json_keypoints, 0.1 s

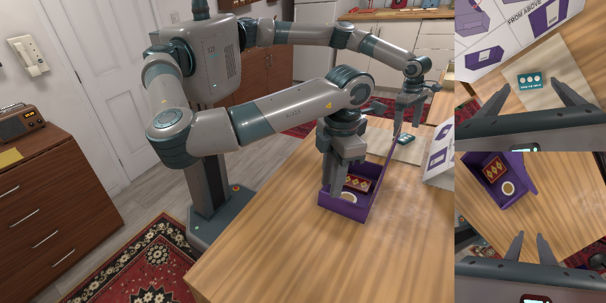R 661 -239 1033, 0 0 -100, 71 -70 0, 35. L 757 418 866, 13 -6 -99, -40 -92 0, 111. Base. Camera 780 -709 1488, -57 58 -58, 77 62 -13
{"right": {"points": [661.3, -239.1, 1153.2, 641.8, -219.9, 1033.1, 681.0, -258.5, 1033.2]}, "left": {"points": [742.4, 424.9, 984.4, 731.0, 358.1, 865.6, 783.8, 478.2, 865.5]}, "base": [0.0, 0.0, 0.000]}

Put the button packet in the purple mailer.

{"right": {"points": [661.6, -238.8, 1153.0, 642.1, -219.6, 1033.0, 681.3, -258.2, 1033.0]}, "left": {"points": [743.5, 424.0, 965.0, 732.2, 357.3, 846.2, 785.0, 477.5, 846.2]}, "base": [0.0, -0.1, 0.000]}
